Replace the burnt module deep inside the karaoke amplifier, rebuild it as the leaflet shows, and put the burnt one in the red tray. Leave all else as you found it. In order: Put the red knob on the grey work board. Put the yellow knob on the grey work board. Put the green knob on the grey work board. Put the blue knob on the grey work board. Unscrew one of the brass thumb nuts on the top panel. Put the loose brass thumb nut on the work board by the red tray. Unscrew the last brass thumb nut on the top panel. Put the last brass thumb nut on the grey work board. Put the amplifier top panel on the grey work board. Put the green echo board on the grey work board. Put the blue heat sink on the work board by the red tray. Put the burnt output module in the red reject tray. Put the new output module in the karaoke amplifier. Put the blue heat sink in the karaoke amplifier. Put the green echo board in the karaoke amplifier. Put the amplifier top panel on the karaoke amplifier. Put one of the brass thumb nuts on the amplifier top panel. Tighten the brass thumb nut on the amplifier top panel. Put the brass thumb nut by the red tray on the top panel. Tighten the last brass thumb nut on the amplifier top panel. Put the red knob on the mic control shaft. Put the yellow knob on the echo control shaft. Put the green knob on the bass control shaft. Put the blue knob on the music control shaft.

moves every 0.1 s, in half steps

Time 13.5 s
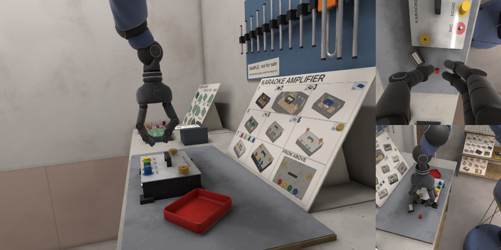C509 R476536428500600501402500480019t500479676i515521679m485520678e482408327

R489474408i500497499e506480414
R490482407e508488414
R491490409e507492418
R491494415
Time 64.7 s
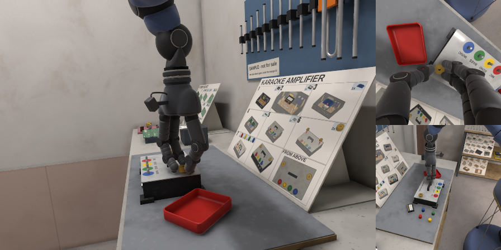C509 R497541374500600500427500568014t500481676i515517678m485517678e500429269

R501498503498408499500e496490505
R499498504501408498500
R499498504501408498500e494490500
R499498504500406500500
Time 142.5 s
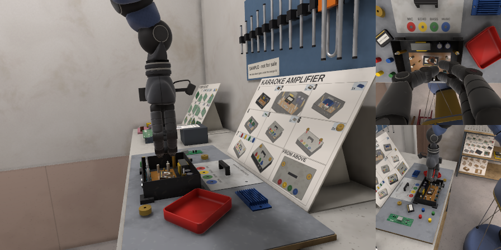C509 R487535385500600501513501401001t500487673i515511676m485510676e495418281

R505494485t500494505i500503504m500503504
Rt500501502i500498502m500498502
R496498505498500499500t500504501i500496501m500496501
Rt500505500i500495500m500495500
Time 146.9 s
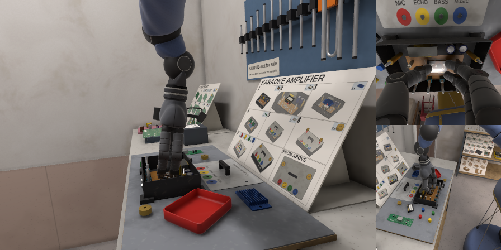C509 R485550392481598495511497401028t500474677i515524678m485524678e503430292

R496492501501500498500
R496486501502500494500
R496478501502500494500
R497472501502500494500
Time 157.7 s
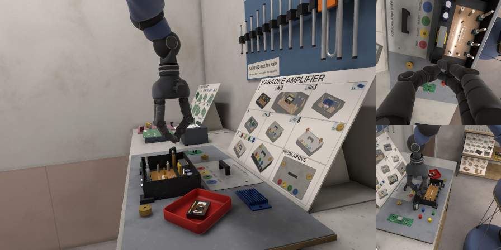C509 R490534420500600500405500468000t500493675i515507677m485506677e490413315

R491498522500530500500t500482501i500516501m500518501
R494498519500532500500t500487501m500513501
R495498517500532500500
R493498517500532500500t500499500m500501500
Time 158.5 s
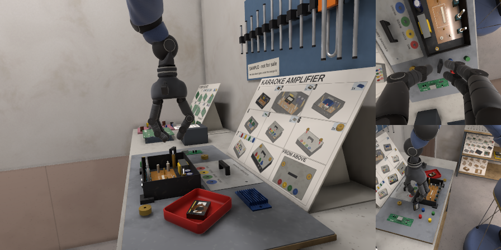C509 R488534428500600500401500516024t500476676i515523678m485523678e491417322

R492506518500530500500
R495508515500528500500
R496512511500524500500
R496512507500516500500
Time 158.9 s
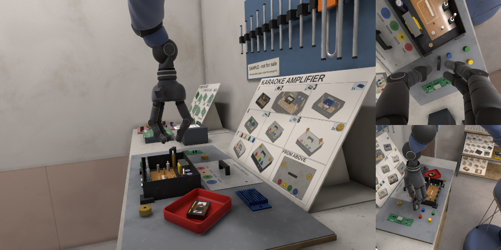C509 R487536431500600500406500535024t500476676i515523678m485523678e493421325

R495506503
R496502501
R497500501501500498500
hold
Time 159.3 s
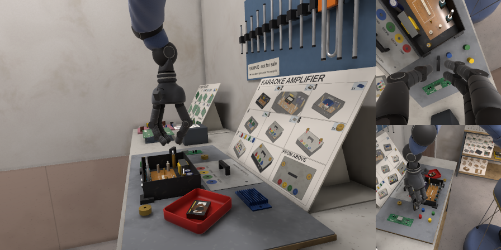C509 R487538431500600500408500539024t500476676i515523678m485523678e494422326

hold
hold
R496504499500496500500
R497510497500494500500
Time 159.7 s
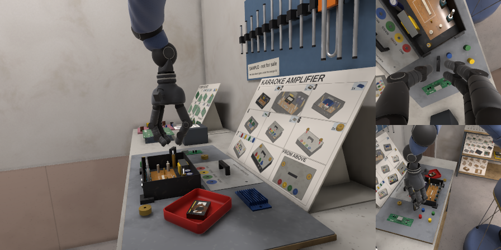C509 R487539431500600500407500538024t500476676i515523678m485523678e494422326

R499518497500494500500e503506503
R498522499500496500500t500499500i500501500
R498522499t500502500i500498500m500497500
R498520499
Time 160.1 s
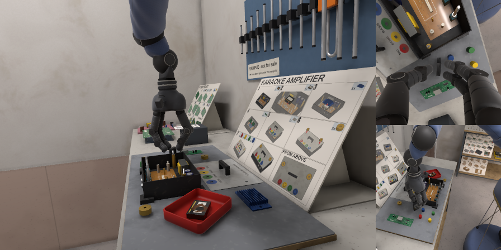C509 R487544430500600500406500535023t500477676i515522678m485521678e495424326

R497514501t500501500i500499500m500498500
R497506501t500505499i500496499m500496499
Rt500500501i500499500m500499500
Rt500503499i500497499m500496499
R497498501t500499500i500501500m500499500
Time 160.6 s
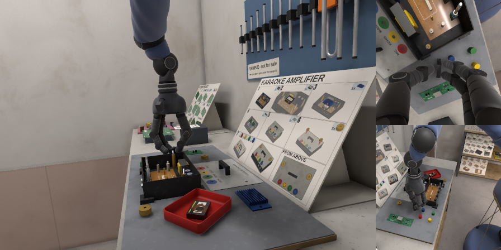C509 R487546431500600500406500535017t500479676i515520677m485518678e496425327

Rt500503499i500498500m500497499
Rt500503501i500497501m500496501
Ri500497501
Rt500503501i500496501m500496501
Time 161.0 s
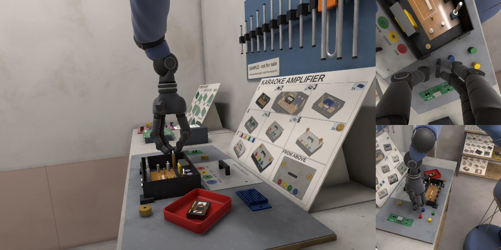C509 R487546431500600500406500535011t500482676i515517678m485514678e496425327

Rt500504500i500495500m500495500
Rt500505500i500495500m500499500
Rt500501499i500499499m500498499
Rt500504498i500496498m500495498
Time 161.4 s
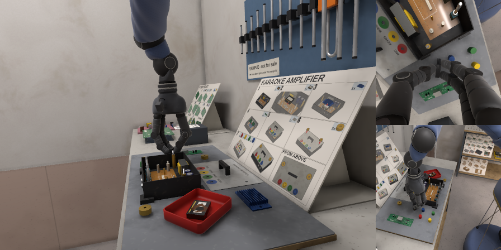C509 R487546431500600500406500535008t500484677i515515678m485513679e496425327

Rt500508496i500493497m500492496
Rt500510496m500491496
Ri500493497m500492497
hold
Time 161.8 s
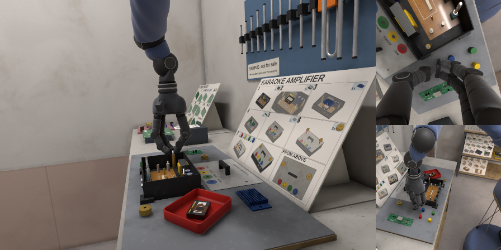C509 R487546431500600500406500535006t500485676i515514678m485512678e496425327

hold
R496494499
R497490501500498500500
R497490503500490500500
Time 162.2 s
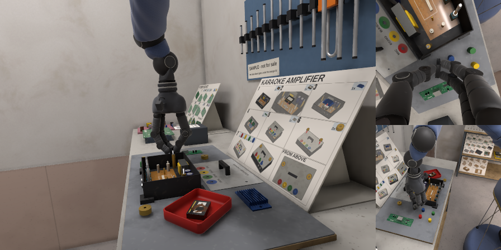C509 R487545431500600500406500534006t500485676i515514678m485512678e495425326

R496492505500480500500
R496492507500472500500
R497494510498468499500
R496496511498466499500
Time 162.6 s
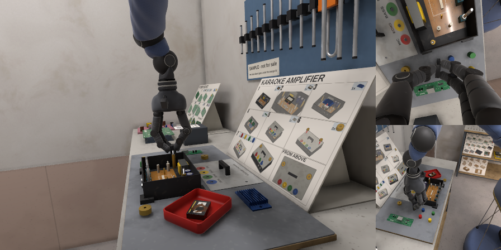C509 R487544432500600500401500516006t500485676i515514678m485512678e494423328

R494498513501466498500e489490513
R494498511503466499500e490490512
R494500511500466500500e492494512
R497502510500468500500e494498513
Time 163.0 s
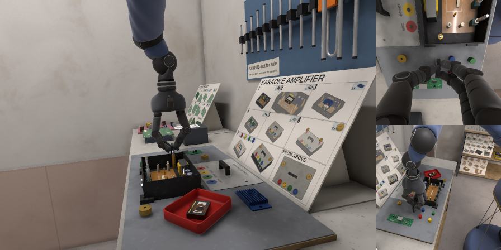C509 R486545435500600500401500486006t500485676i515514678m485512678e491421331

R497504510500472500500
R496504505500484500500
R497504501
R498502499
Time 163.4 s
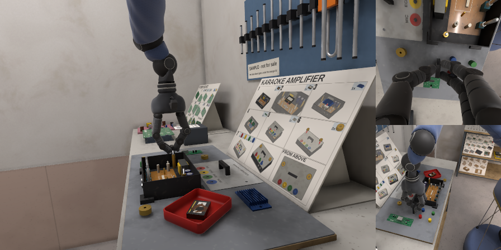C509 R486546436500600500403500476006t500485676i515514678m485512678e490420332

R498502499
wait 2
Rt500507497i500495498m500494498
Rt500502499i500498499m500498499
Rt500499500i500501500m500501500
R497496501t500498500i500502500m500502500
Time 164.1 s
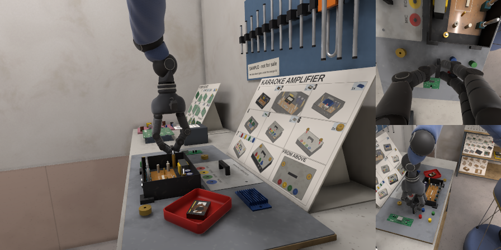C509 R486546435500600500403500476007t500484676i515514678m485512678e491421332

R499496502t500497500i500503500m500503500
R501498503t500497500i500503500m500503500
R506500502m500504500
R510500503m500504500
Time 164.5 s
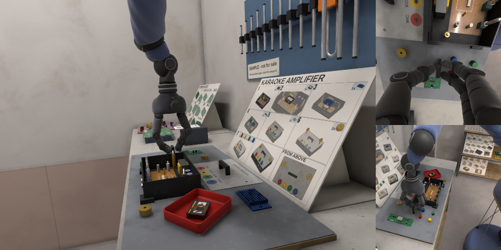C509 R487546436500600500403500476014t500480676i515518678m485516678e491421333

R511500504i500501500
R511500504t500499500i500501500m500503500
R509500505i500501500
R505502504t500497500i500503500m500503500
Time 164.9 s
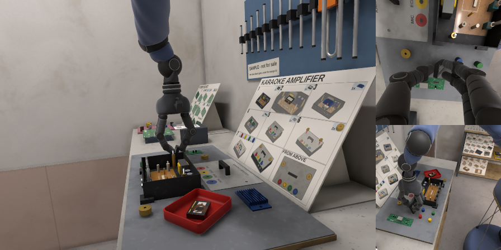C509 R490547436500600500403500476017t500479676i515519678m485519678e491422333

R504504501
R504506501t500496500i500504500m500504500
R503506503i500503500
R501506503t500496500i500504500m500504500
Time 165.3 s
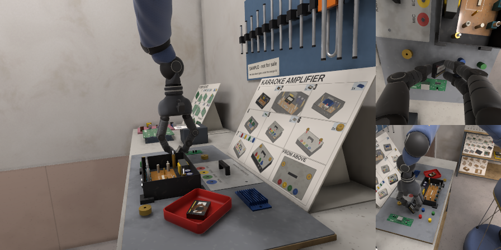C509 R491549437500600500403500476025t500475676i515523678m485523678e492423334

R501506503i500504500m500503500
R502506501t500496500i500504500m500504500
R500506500i500504500
R499504502t500496500i500504500m500504500
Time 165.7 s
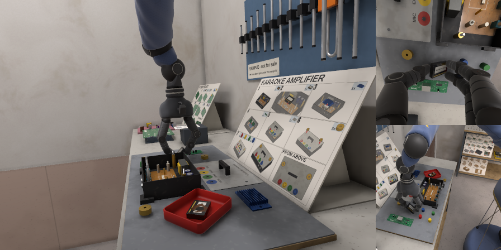C509 R492550437500600500403500476034t500471677i515527678m485527678e492424334

R499502502t500497500
R497502501t500496500i500504500m500504500
R498502499t500497500m500504500
R500502500t500497500i500504500m500504500
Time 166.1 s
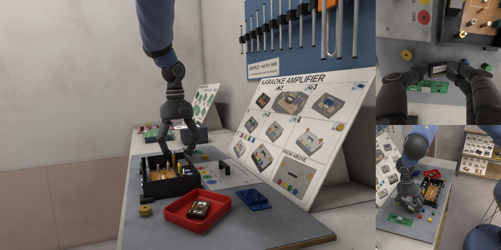C509 R492551437500600500403500476041t500467677i515531678m485531678e493425334

Rt500497500i500504500m500504500
R497500501t500496500i500504500m500504500
R497500501t500496500i500504500m500504500
hold
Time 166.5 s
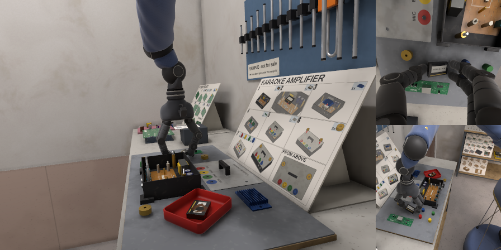C509 R492552437500600500403500476051t500462677i515536678m485536678e493425334

R499498502
Rt500498500i500502500m500502500
hold
Rt500498500i500502500m500502500
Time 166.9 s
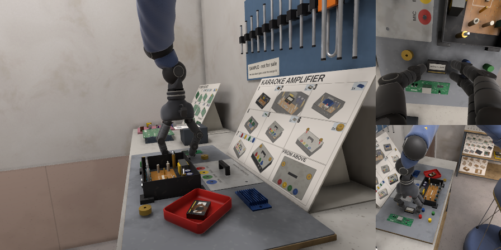C509 R493552437500600500403500476056t500460677i515538678m485538678e493425335

R498496499
R498494499t500501500i500499500m500499500
R497490501
R497486501t500504500i500496500m500496500
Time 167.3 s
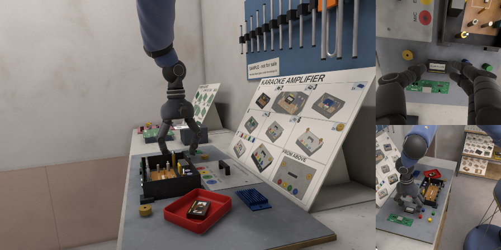C509 R493551437500600500403500476056t500460677i515538678m485538678e493425334

R497484501i500498500e494492500
R498484499t500503500i500497500m500496500
R498486499
R497488501t500506499i500495499m500496499
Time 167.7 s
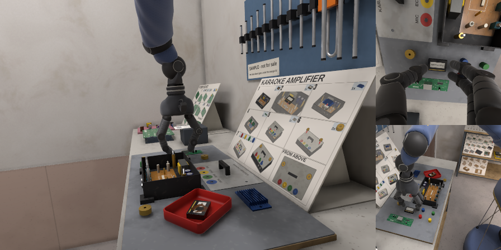C509 R493548437500600500403500476048t500464677i515535678m485534678e491423334

Rt500502500i500499500m500498500
Rt500505499i500496499m500496499
Rt500501500i500499500m500499500
Rt500504499i500496499m500497499
Rt500500501i500500501m500499500
Rt500504500i500498500m500497500
Rt500500501i500500501m500500501
Rt500504499i500497500m500497500
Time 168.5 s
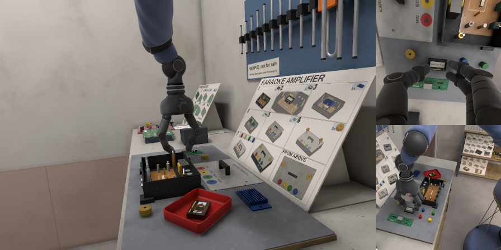C509 R493548437500600500403500476037t500470676i515531678m485529678e491422334

R497500501t500501500i500499500m500499500
Rt500505499i500496499m500497499
R498500499t500499500i500499500m500500501
hold
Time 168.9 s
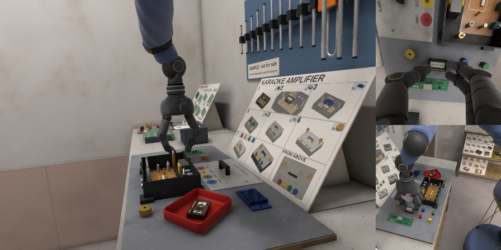C509 R493548437500600500403500476033t500473676i515528678m485528678e491423334

Rt500497501m500501501
R497498501
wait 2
R497502501500504500500
R495508503500506500500
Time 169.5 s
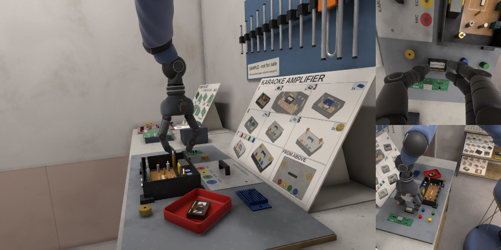C509 R493549437500600500403500477036t500470677i515528678m485528679e491423334

R496512501500504500500
R497512501
R497508501501502498500
R497506501
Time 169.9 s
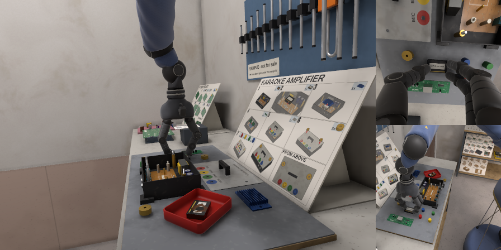C509 R493551437500600500402500480036t500470677i515528678m485528679e493425334

R498502499500500500500
hold
hold
R497498501
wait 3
R497500501
hold
hold
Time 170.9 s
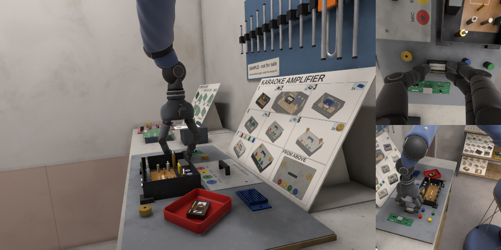C509 R493552437500600500402500480035t500471677i515528678m485528679e493425335

Rt500504500i500496500m500494499
Rt500505500i500495500
Rt500505500m500494500
Rt500505500i500495500m500495500
Rt500501500i500495500m500500499
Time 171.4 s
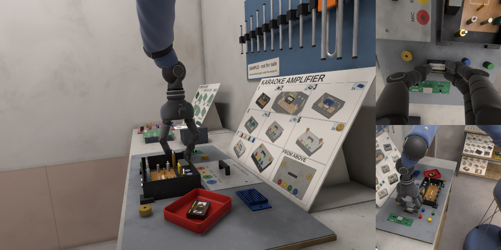C509 R493552437500600500402500480028t500474677i515525678m485524678e493425335

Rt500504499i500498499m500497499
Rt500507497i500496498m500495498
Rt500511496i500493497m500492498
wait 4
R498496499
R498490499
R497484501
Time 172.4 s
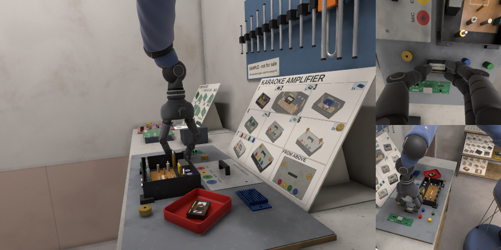C509 R493551437500600500402500480028t500474677i515525678m485525678e493425334

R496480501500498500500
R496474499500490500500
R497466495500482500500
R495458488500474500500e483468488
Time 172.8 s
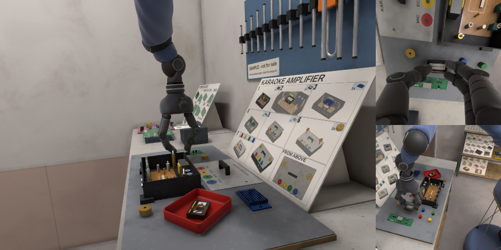C509 R492546437500600500404500472028t500474677i515525678m485525678e491422333

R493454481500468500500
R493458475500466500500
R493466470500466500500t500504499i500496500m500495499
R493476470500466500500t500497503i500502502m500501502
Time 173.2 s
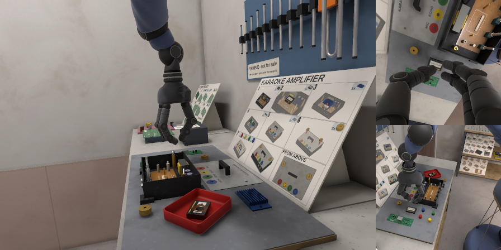C509 R491537431500600500414500449010t500485673i515517676m485516676e487413326

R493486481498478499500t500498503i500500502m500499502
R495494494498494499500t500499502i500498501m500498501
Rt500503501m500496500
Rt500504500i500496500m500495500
